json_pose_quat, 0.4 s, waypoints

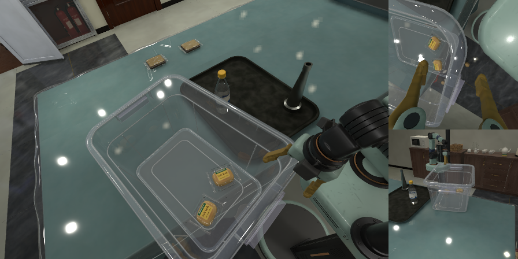R 124 231 293, 16 17 -97, -91 -36 -22, 100. Camera 21 449 756, 58 -11 -81, -38 -91 -14
{"arm": {"position": [0.124, 0.231, 0.293], "rotation": [0.117, -0.824, 0.554, -0.021], "gripper": 0.100}}

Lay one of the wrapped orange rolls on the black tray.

{"arm": {"position": [0.167, 0.275, 0.338], "rotation": [0.097, -0.832, 0.544, 0.047]}}
